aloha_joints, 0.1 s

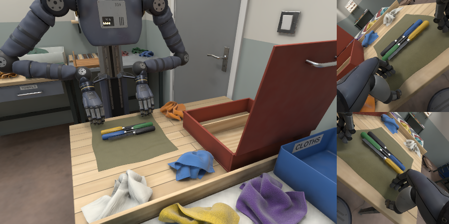R joints 0 49 -71 129 -24 -69 77, 267 -141 824, 4 0 -100, 99 15 3, 33, tips 15 23 124, 21 71 125, 4 72 125, -13 72 122, -27 74 109. L joints -4 33 -67 125 -27 -76 67, 269 68 824, 3 0 -100, -99 13 -4, 45, tips 15 -17 124, 21 -77 125, 4 -77 125, -12 -77 122, -27 -79 109. Torso joints 809. Base. Camera 1165 -195 1304, -81 37 -46, 41 91 1
[-0.077, 0.577, -1.167, 2.177, -0.477, -1.318, 1.175, 0.47, 0.015, -0.017, 0.124, 0.021, -0.077, 0.125, 0.004, -0.077, 0.125, -0.012, -0.077, 0.122, -0.027, -0.079, 0.109, 0.000, 0.864, -1.239, 2.252, -0.417, -1.204, 1.342, 0.35, 0.015, 0.023, 0.124, 0.021, 0.071, 0.125, 0.004, 0.072, 0.125, -0.013, 0.072, 0.122, -0.027, 0.074, 0.109, 0.809, 0.000, 0.000, 0.000]

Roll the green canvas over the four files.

[-0.078, 0.576, -1.167, 2.165, -0.480, -1.308, 1.179, 0.47, 0.015, -0.017, 0.124, 0.021, -0.077, 0.125, 0.004, -0.077, 0.125, -0.012, -0.078, 0.122, -0.027, -0.080, 0.109, -0.003, 0.862, -1.239, 2.239, -0.421, -1.194, 1.347, 0.46, 0.015, 0.017, 0.124, 0.021, 0.077, 0.125, 0.004, 0.076, 0.125, -0.013, 0.078, 0.122, -0.027, 0.080, 0.109, 0.809, 0.000, 0.000, 0.000]
